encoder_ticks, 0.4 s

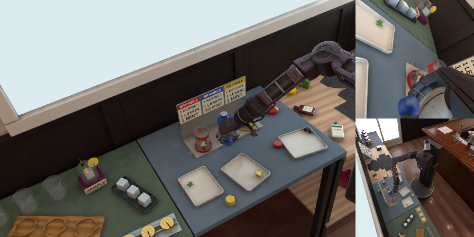R joints 93 23 -123 87 -125 32 -133, 580 -22 57, 12 -13 -98, 75 67 0, 25, tips 13 21 104, 20 59 105, 5 58 105, -8 33 49, -18 33 44. Torso joints 556. Base. Camera -58 633 966, 63 -44 -64, -66 -74 -14
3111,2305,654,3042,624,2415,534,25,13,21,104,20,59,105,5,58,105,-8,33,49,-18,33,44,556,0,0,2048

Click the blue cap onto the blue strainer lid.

3213,2318,689,3057,738,2535,561,11,13,32,102,19,53,104,5,51,103,-9,34,48,-18,34,43,556,0,0,2048
